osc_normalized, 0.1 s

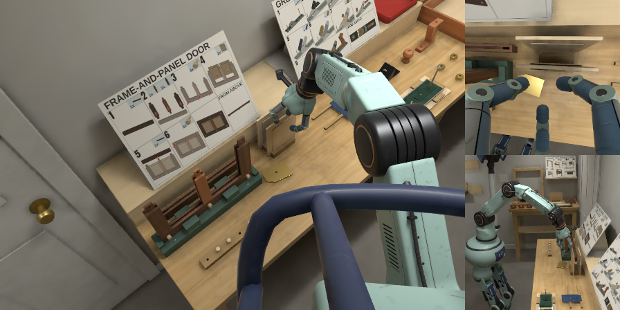R 659 -37 1043, 24 24 -94, -12 -95 -27, 42, tips 0 -29 147, 25 14 147, -25 15 146. Base. Camera 26 263 1890, 56 -11 -82, -32 -94 -10

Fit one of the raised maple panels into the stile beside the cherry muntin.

[0.061, 0.002, -0.025, -0.008, 0.090, -0.008, 0.41, 0.000, 0.000, 0.000, 0.000, 0.000, 0.000, 0.000, 0.000, 0.000, 0.000, 0.000, 0.000]
